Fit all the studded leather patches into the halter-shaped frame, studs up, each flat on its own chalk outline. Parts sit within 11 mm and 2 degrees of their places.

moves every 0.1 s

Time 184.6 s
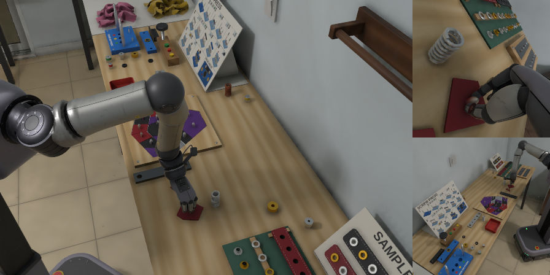C543 R486742439500600500549500413002t513528605i513549607m505536562r492534555e476629432

Rt501506498i501493497m500500498r500500498
Rm500500497
Rt501510497i502491497r500500497
Ri501492498m500500497
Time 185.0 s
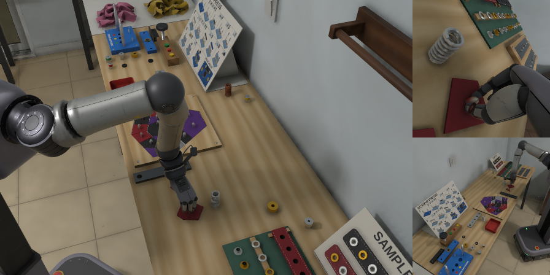C543 R486742439500600500549500413002t513528604i514548606m505536559r492534552e476629432

Rt500508498r500500498
hold
Rt501508498m500500498r500500498
hold
R499497500
R499486500t501507498i501493498m500501499r500501499
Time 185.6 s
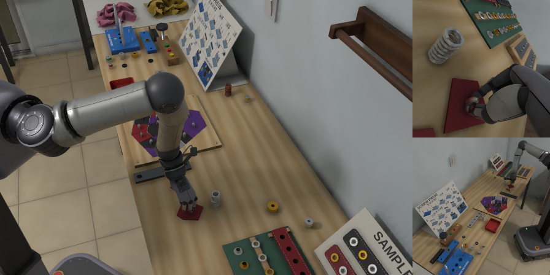C543 R486742439500600500549500413002t512528605i513548606m505537556r492534550e476629432

R498474503500498499500r500501500
R495462517500491499500t501506499i501494498m500500501
R491459534500483499500r500500501
R487466555499475500500
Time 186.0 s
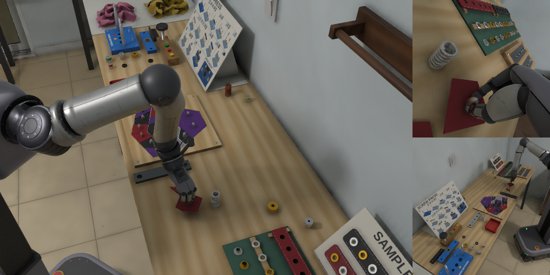C543 R485733442500600501556500417002t513528605i513548606m505537557r492535550e473621431

R484478570499471500500m500500501r500500501
R481489579499469500500t501506498r500500501
R480496583500468500500
R479499585500468500500m500500501
